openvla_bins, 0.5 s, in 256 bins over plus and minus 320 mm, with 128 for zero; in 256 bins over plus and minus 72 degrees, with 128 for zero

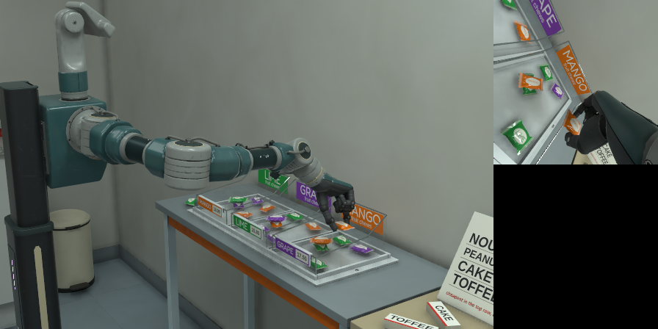R 237 149 1709, 28 96 -5, 74 -18 65, 19, tips 15 23 124, 15 70 126, 6 43 68, -10 41 60, -21 40 54. Base. Camera 713, -1 -96 -26

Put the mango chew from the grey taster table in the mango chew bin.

129 149 150 128 142 131 11 128 128 128 128 128 128 128 128 128 128 128 128 128 128 128 128 128 128
